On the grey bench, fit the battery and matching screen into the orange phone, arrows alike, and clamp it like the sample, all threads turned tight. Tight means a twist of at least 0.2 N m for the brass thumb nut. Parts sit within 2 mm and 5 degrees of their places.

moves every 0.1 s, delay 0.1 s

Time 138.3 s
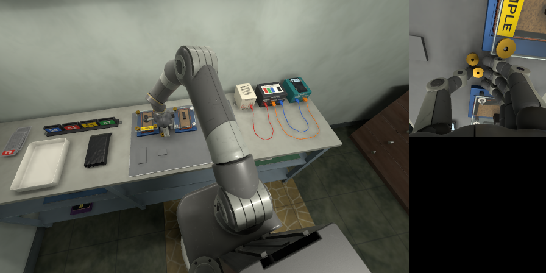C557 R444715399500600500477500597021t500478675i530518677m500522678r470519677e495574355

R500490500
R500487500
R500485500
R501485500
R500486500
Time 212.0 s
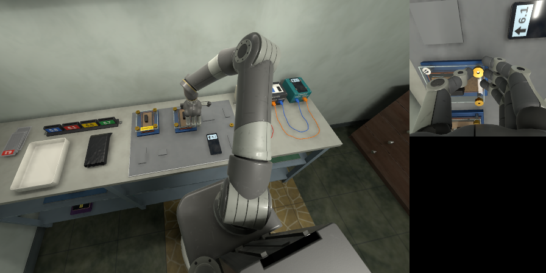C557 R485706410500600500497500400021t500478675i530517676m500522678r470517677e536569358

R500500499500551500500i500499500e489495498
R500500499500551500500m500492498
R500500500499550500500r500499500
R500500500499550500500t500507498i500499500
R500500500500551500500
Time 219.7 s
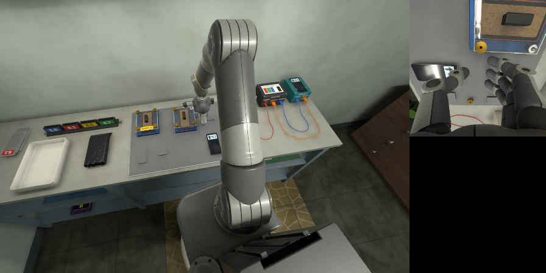C557 R500700410500600501482499598036t500469675i530529678m500529678r470529678e518556349

R529504502500482500500
R529503501500482500500
R529503501500482500500
R529504501500481500500
R528504501500482500500
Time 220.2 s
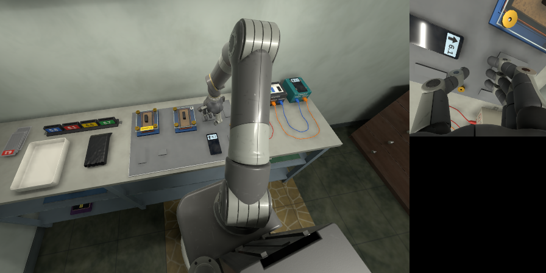C557 R516702411500600500448500586036t500469675i530529678m500529678r470529678e531557350

R528504501500482500500
R529503502500482500500
R529503502500482500500
R528504501500482500500
R527505501500483500500
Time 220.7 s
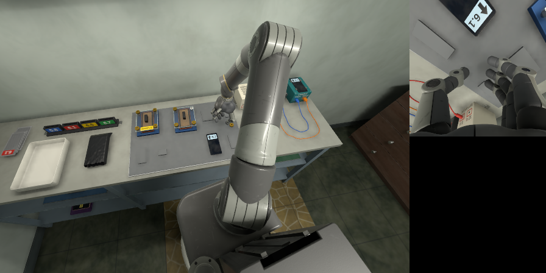C557 R534705412500600500419500559036t500469675i530529678m500529678r470529678e547560350

R525506501500486500500
R522506501500490500500
R514506501500495500500
R506506500
R501504500
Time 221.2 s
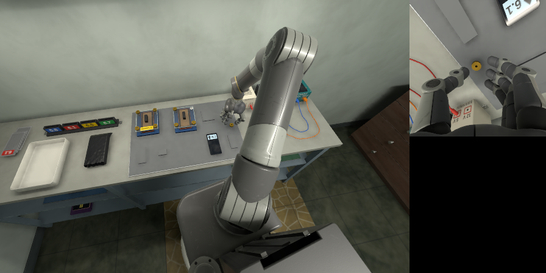C557 R544708412499600500409500542036t500469675i530529678m500529678r470529678e554563350

hold
hold
hold
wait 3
R500503500
R501507499
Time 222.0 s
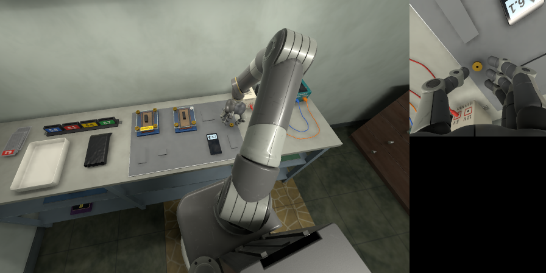C557 R545709412500600500410500543036t500469675i530529678m500529678r470529678e554563350

R501512499
R500515499t500503500i500496500m500496500r500496500
R500513499t500510500i500490500m500490500r500490500
R500508500501499499500t500502500i500499500m500499500r500499500
Rt500501500i500498500m500498500r500498500
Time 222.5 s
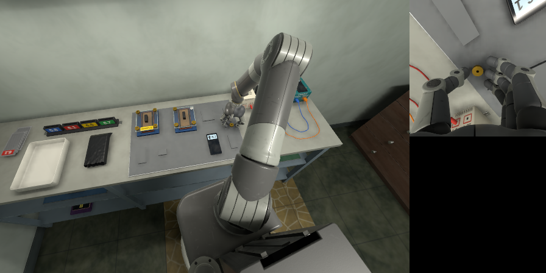C557 R545715412500600500409500543030t500472675i530525678m500525678r470525678e554567353

R500501500500500500500t500504500i500496500m500496500r500496500
R500500500t500504500i500495500m500495500r500495500
Rt500504500i500495500m500495500r500495500
Rt500501500i500500499m500499500r500500499
Rt500503499i500500499m500497499r500500499
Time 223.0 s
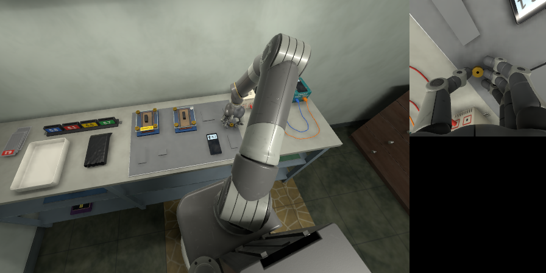C557 R545716412500600500409500542023t500476676i530519678m500522679r470519678e554567353

Rt500505498i500499499r500499499
hold
R500498500i500498500m500495498r500498500
R500496500
R500493500
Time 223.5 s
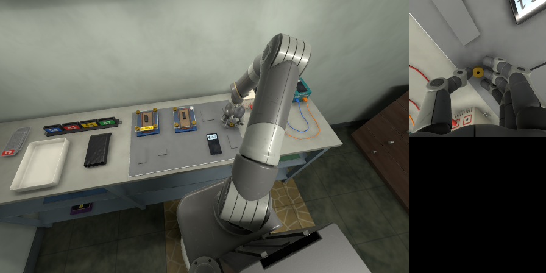C557 R545715412500600500409500542022t500477675i530518677m500522678r470518677e553567353

R500490500
R500487500
R500485500
R500485500
R500486500
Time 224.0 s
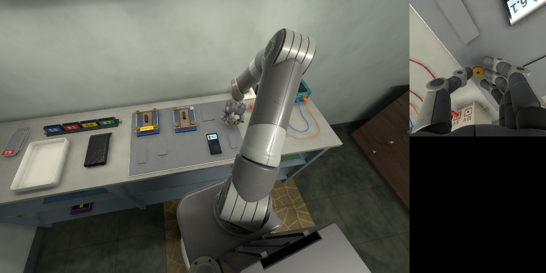C557 R545708412500600500409500542022t500477675i530518677m500522678r470518677e553562350

R500489500
R500493500
R500496500
hold
hold
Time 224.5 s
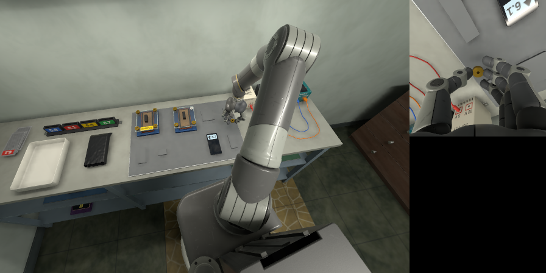C557 R545704412500600500409500542022t500477675i530518677m500522678r470518677e553560348

hold
R494499503500498500500
R488499505500495500500
R481499508500491500500
R477498511500487500500
R472498513500484500500
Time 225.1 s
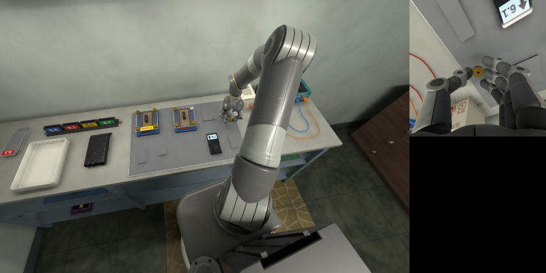C557 R540704414500600500406500535022t500477675i530517677m500522678r470517677e551561349

R468498514500482500500
R467498514500482500500
R467497515500482500500
R468498515501482500500
R468498515501482500500
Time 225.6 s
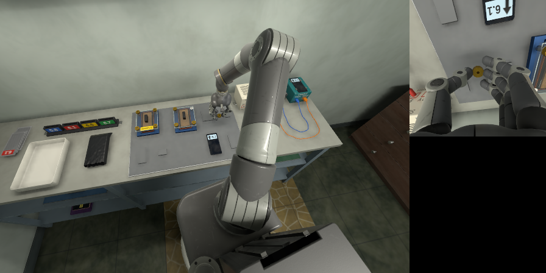C557 R521703423500600500400500498022t500477675i530517677m500522678r470517677e543566355

R467497514500482500500
R467497514500482500500e490513510
R467498515500482500500
R468498514500482500500
R468498514501482500500
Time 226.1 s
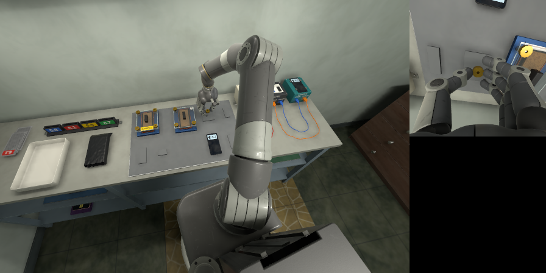C557 R505702430500600500406500467022t500477675i530517677m500522678r470517677e538572360

R467497515501482500500
R468498515500482500500
R469499514500483501500
R472500512501486501500
R477501510501490500500
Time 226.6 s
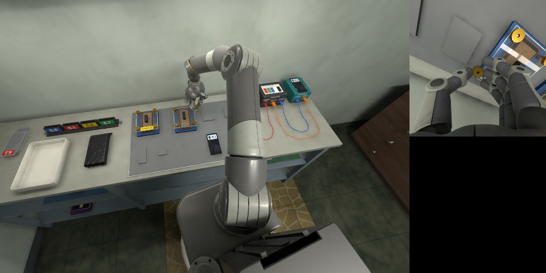C557 R487701438500600500422500437022t500477675i530517677m500522678r470517677e528581364

R486503506
R494504503500499500500
R499502501
hold
hold
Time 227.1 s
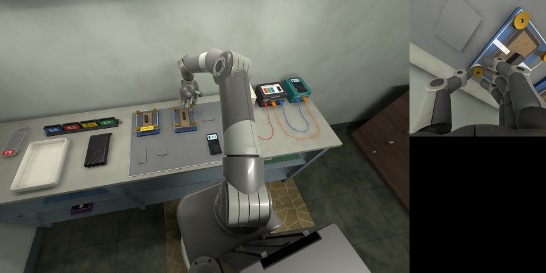C557 R480702441500600500429500430022t500477675i530517677m500522678r470517677e523586366

hold
hold
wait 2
R500501501500499500500
R501502501
R500503500
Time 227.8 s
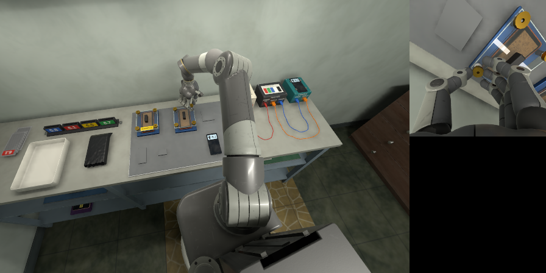C557 R480703442500600500429500429022t500477675i530517677m500522678r470517677e523586366

R500503500
R500504500
R500505500
R500505500
R500504500
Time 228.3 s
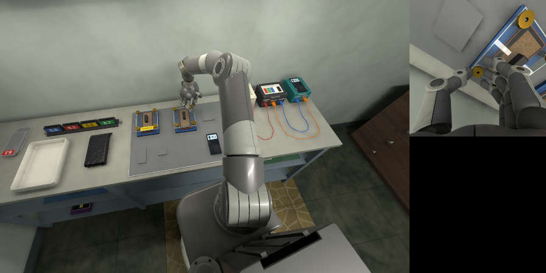C557 R480705442500600500429500429022t500477675i530517677m500522678r470517677e523588367

hold
hold
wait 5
R500501499500522500500t500506499i500498500m500493498r500498500
R500501499500543500500t500507498m500492497
R500500499500549500500i500498499r500498499
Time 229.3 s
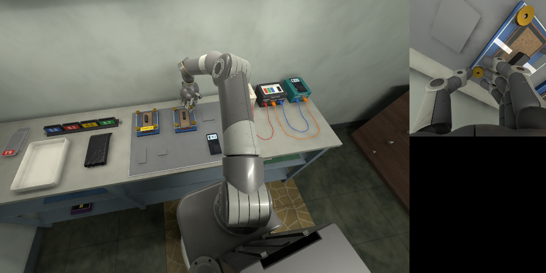C557 R480706442500600500420500440021t500477675i530517677m500522678r470517677e522588367

R500500499500550500500t500507498i500498499m500492498r500498499
R500500499500550500500
R500500499500550500500e493497498
R499501499500550500500m500491497
R499501500500550500500
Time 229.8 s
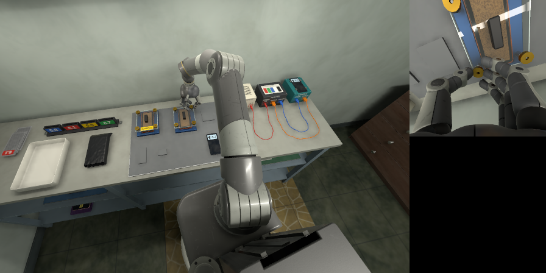C557 R480706442500600500405500531021t500478675i530515676m500522678r470515676e517585366

R499500500500549500500
R499500500500549500500
R499501500500550500500
R499500500500550500500
R498500500500550500500
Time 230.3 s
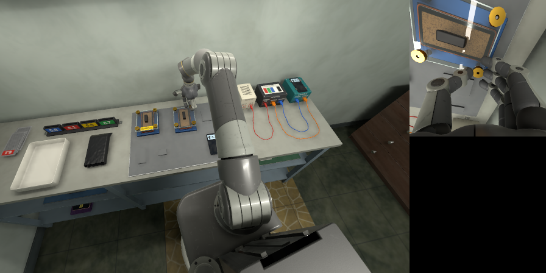C557 R480706442500600500480500598020t500478675i530515676m500521678r470515676e509583364

R499501500500550500500
R499501500501549500500
R499500501501549500500e490499497
R499500501500550500500
R499501501500550500500
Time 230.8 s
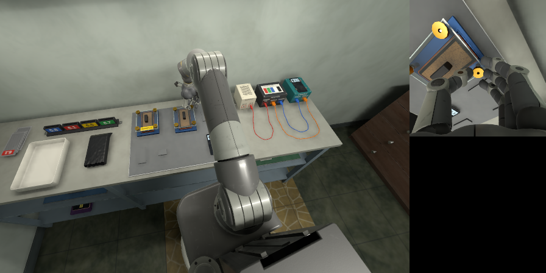C557 R480705442500600500569500572020t500478675i530515676m500522678r470515676e502583362

R499501501500550500500
R500500501500550500500
R500501501500549500500
R500501501500549500500
R500500501500550500500
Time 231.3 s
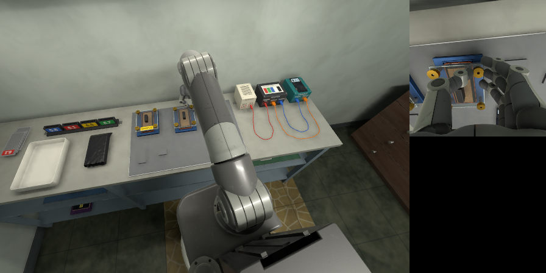C557 R480706442500600500600500494020t500479675i530515676m500522678r470515676e496583360

R500501501500550500500t500505499m500492498
R500501500500549500500t500502499m500497499
R500501500500546500500t500499500i500501500m500501500r500501500
R501501500500529499500t500497500i500503500m500502500r500503500
R501501499500506499500t500496500i500504500m500503500r500504500e500499500
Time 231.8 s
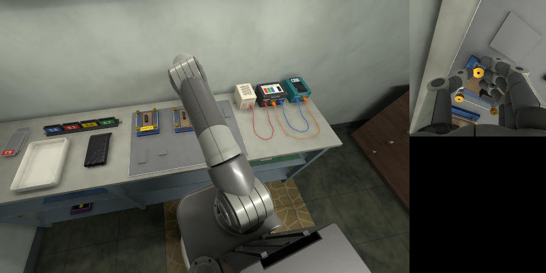C557 R480706442500600500554500416022t500478675i530515676m500523678r470515676e488586358

R501500499500479500500t500496500i500504500m500503500r500504500
R501499500500458500500m500502500
R500500500500451500500i500505501m500500499r500505501
R499500500500450500500t500499500i500505501m500499499r500506501
R500499500500449500500i500505501m500499500r500505501
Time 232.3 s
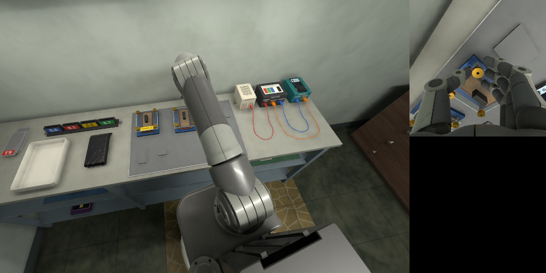C557 R480706442500600500584500446029t500474675i530520676m500526678r470520676e492585359

R501499500500449500500t500499500r500503501
R500500500500450501500i500502501r500502501
R500501500500450500500
R501500500500450500500
R500500500499450500500
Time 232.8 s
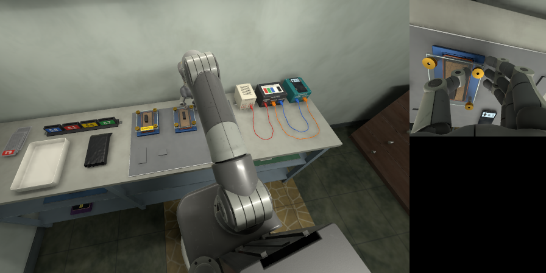C557 R480706442500600500587499549030t500473675i530525678m500525678r470525678e501583361

R500500500500449500500e517501505
R500500500500449500500
R500499500500450500500
R500500500500450500500
R500501499499450500500
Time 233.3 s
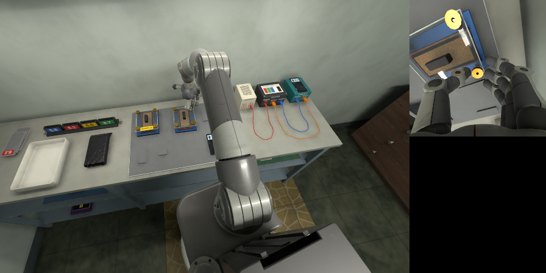C557 R480706442500600501518499598030t500473675i530525678m500525678r470525678e507583363

R501500500499450500500
R500500500500450500500
R500500500500450500500
R500500500500449500500
R500499500500449500500
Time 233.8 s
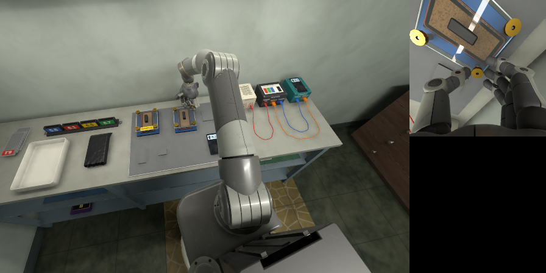C557 R480706442500600500422500562030t500473675i530525678m500525678r470525678e515585365

R500500500500450500500
R499500500500450500500
R500500500500450500500e511505503
R500500499499450500500
R501500500500450500500
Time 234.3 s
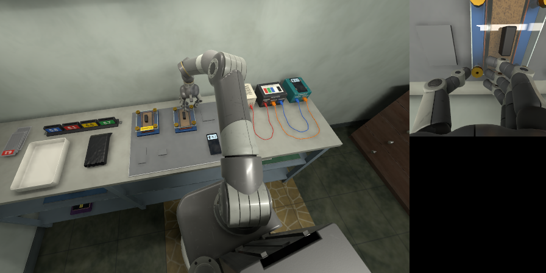C557 R480706442500600500405500470030t500473675i530525678m500525678r470525678e521587367

R500501500500449500500
R500500500500450500500
R500500500500450500500t500503500i500496500m500496500r500496500
R500500499500450500500t500504500i500495500m500495500r500495500e508505502
R500500500500454500500i500495500m500495500r500495500
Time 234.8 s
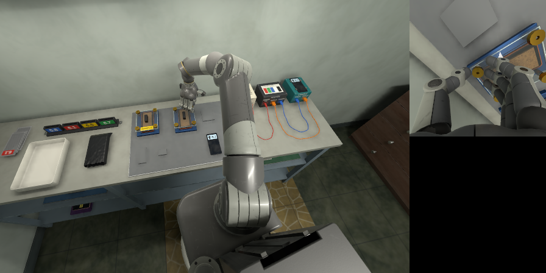C557 R480706442500600500471500404027t500474675i530523678m500524678r470524678e525590367

R500500500500471500500t500504500i500496500m500496500r500496500
R500500500500490500500t500501500i500499500m500499500r500499500
Rt500504498i500499499m500497498r500499499
R500500500t500507498i500498499m500495498r500498499
R500500500500502500500t500508497i500497499m500494498r500497499
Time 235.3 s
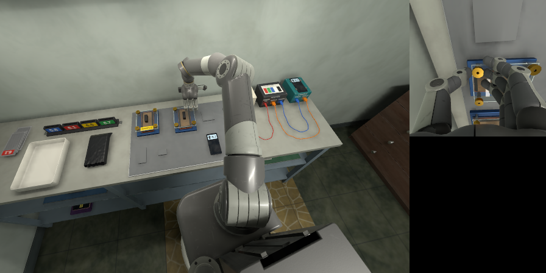C557 R480706442500600500506500400023t500476676i530519678m500522678r470519678e526591368

R500500500500519500500i500497499m500493498r500497499
R500500499500539500500t500504499i500499500m500494499r500499500e487491497
R500500499500548500500m500495499e474485494
R500499499500550500500t500504499m500494499
R500499500500551500500t500506498i500499500r500499500e482492495
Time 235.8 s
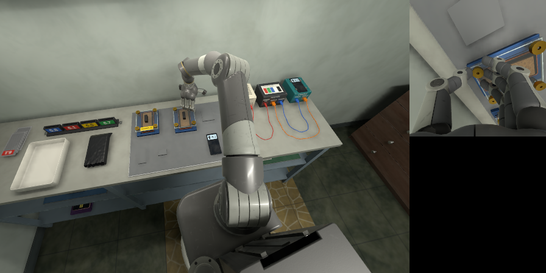C557 R480706442500600500458500409021t500477675i530517677m500522678r470517677e520587366

R500500500500551500500t500508497m500494498
R500499499500551499500
R499499499500551500500t500508498i500498500m500493498r500498500
R499499500500552500500
R499499499500553500500
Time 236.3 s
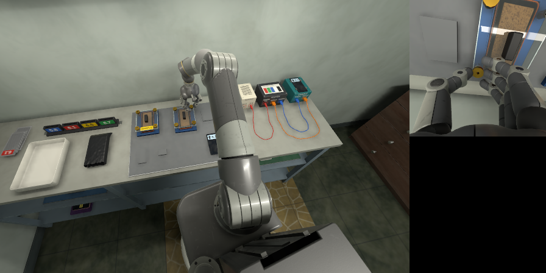C557 R480706442500600500400500495021t500478675i530515677m500522678r470516677e510584364

R499500499500553500500t500508497i500499499m500491497r500499499
R499500500500553500500t500509497
R499499500500554500500i500499500r500499500
R498499500500554500500
R498500500500554500500
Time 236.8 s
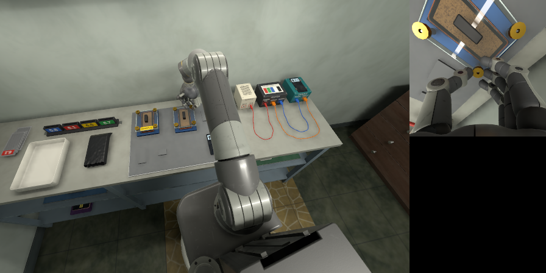C557 R480706442500600500445500583020t500478675i530514676m500521678r470514676e502583362

R499499500500553500500m500491498
R499499501500553500500
R499500501500554500500t500508498
R499500501501554500500t500507498m500492498r500501500
R499500501500554500500i500501500m500493498
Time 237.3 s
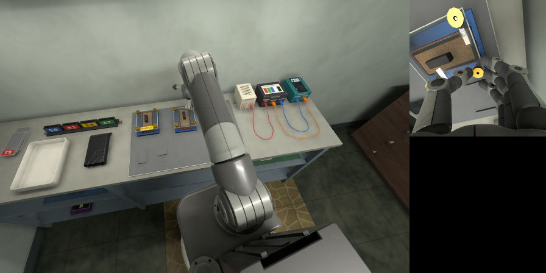C557 R480706442500600500535500594020t500478676i530514677m500521679r470514677e496583360

R499500501500553500500t500506498m500494498
R499500501500553500500t500505498i500502500r500501500
R500500501500554500500t500504499
R500500501500554499500m500493497
R500500500500554499500t500505498m500492497
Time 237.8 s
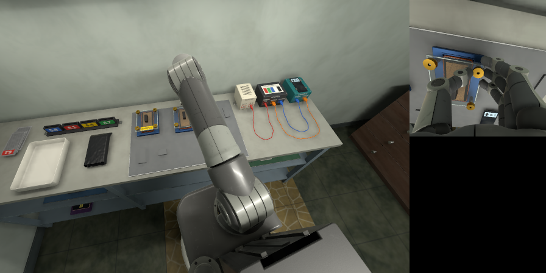C557 R480706442500600500598500518021t500478676i530515677m500522679r470515677e487586357

R500500500500553500500t500506498i500499500
R500500500500553500500t500503499m500495499
R500500500500554500500t500500501i500499500m500499500
R500499500500544500500t500498500i500502500m500501500r500501500
R500500499500522500500t500497500i500504500m500502500r500503500
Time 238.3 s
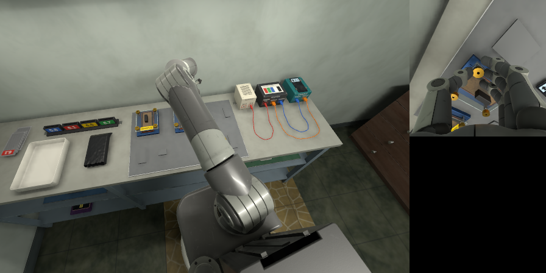C557 R480706442500600500565500424022t500478676i530515677m500523679r470515677e479590354

R501500500500495500500t500496499i500505500m500503499r500505500
R501500500500469500500t500495500i500507501m500504500r500507501
R501500500500454500500t500497500i500506501m500502500r500507501
R500500500500450500500i500505501
R500500500500450500500m500499499
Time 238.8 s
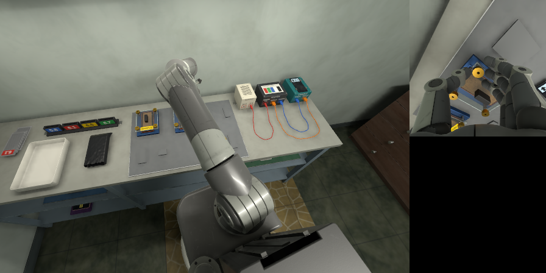C557 R480706442500600500585500448031t500473676i530523678m500527679r470523678e482588356

R500500500500449500500i500502500r500502500
R500500500500449500500
R500499500500450500500i500501500
R501499500500450500500
R500500499500450500500
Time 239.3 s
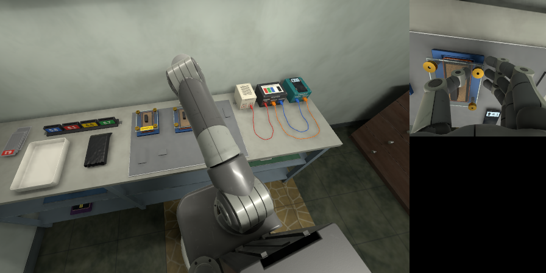C557 R480706442500600500591500542030t500472676i530525678m500526678r470525678e490585358

R500500500500450500500
R500500500500450500500
R500500500499450500500
R500500499499450500500
R500500500500450500500
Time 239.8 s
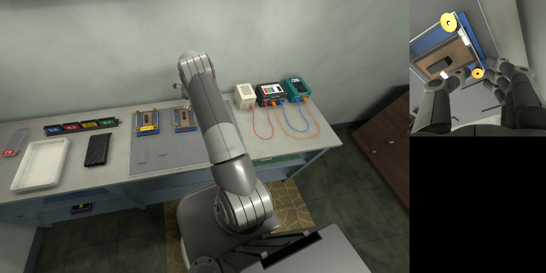C557 R480706442501600500526500597030t500472676i530525678m500526678r470525678e496583360

R500500500500450500500
R500500500500449500500
R500500500500449500500
R501500500499450500500
R501499500499450500500
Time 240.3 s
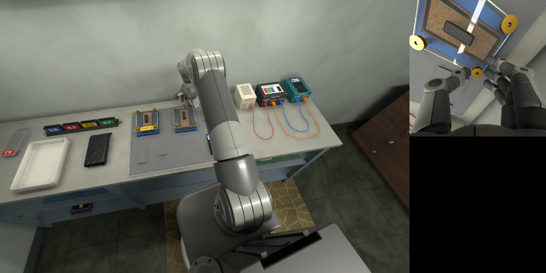C557 R480706442500600501434500575030t500472676i530525678m500526678r470525678e504583362

R500500500500450500500
R500500499500450500500
R500500499500450500500
R500500500500450500500
R500500500500450500500
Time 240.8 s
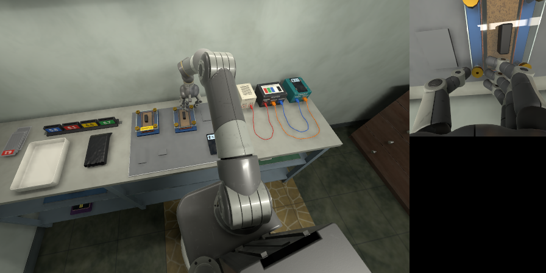C557 R480706442500600500402500478030t500472676i530525678m500526678r470525678e513584364

R500501500499449500500
R500500500500449500500
R500500500500450500500
R500500500500450500500t500505500i500496500m500495500r500496500
R500500500500450500500
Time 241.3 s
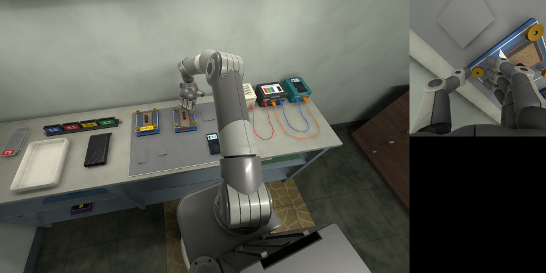C557 R480706442500600500455500411030t500472676i530525678m500526678r470525678e517586366

R500500500500459500500t500505500i500496500r500496500
R500500500500480500500t500504500i500496500m500496500r500496500
Rt500502499i500499500m500498499r500499500
R499500500500500500500t500506497i500499499m500496498r500499499
Rt500509497i500498499m500494498r500498499
